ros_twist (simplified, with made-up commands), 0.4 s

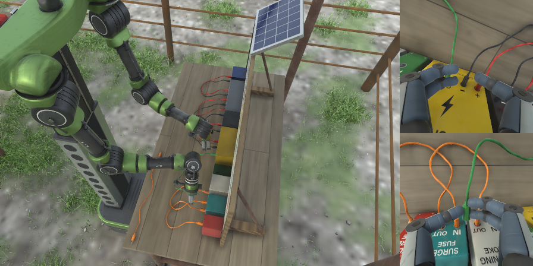R 487 -176 942, 0 10 -100, -8 99 10, 6, tips 0 -12 127, 12 10 131, -12 11 131. L 503 109 943, 12 -4 -99, -24 97 -7, 25, tips 0 22 129, 12 -20 130, -12 -20 130. Base. Camera 617 -686 2248, -10 55 -83, 98 19 0

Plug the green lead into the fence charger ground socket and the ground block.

right_twist: {linear: {x: 0.009, y: 0.115, z: -0.006}, angular: {x: 0.00, y: 0.00, z: 0.00}}
right_gripper: {position: 0.000}
right_thumb: {thumb_x: 0.000, thumb_y: 0.000, thumb_z: 0.000}
right_index: {index_x: 0.000, index_y: 0.000, index_z: 0.000}
right_middle: {middle_x: 0.000, middle_y: 0.000, middle_z: 0.000}
left_twist: {linear: {x: -0.057, y: 0.069, z: 0.015}, angular: {x: -0.18, y: -0.17, z: 0.68}}
left_gripper: {position: 0.025}
left_thumb: {thumb_x: 0.000, thumb_y: 0.000, thumb_z: 0.000}
left_index: {index_x: 0.000, index_y: 0.000, index_z: 0.000}
left_middle: {middle_x: 0.000, middle_y: 0.000, middle_z: 0.000}
cmd_vel: {linear: {x: 0.000, y: 0.000}, angular: {z: 0.000}}
